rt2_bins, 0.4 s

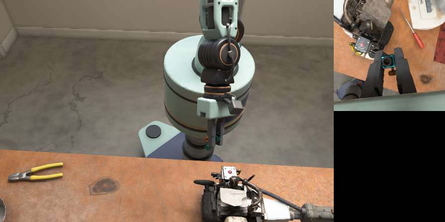R 329 -338 271, 46 -41 -78, -20 -91 36, 15. Camera 575 -708 911, -49 43 -76, 66 75 0

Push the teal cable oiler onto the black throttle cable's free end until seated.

0 163 171 123 120 136 145 254
